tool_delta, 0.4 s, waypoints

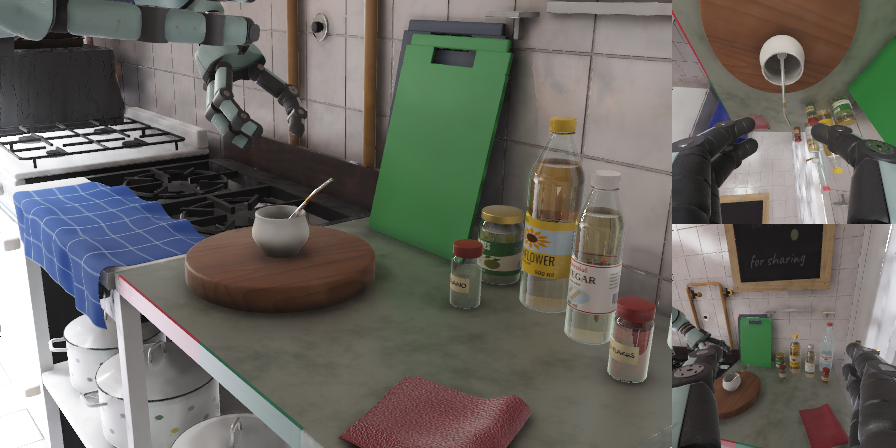R -138 2 608, 69 7 72, 72 9 -69, 152, tips 0 -92 177, 15 90 178, -15 90 178. L -96 193 1087, 51 71 -48, 68 0 73, 69, tips 0 46 175, 15 -46 176, -15 -46 176. Camera 429, 0 30 95, 100 0 0

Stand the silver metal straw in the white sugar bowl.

R500500500 L497500489501500500501t500500500i500500500m500500500
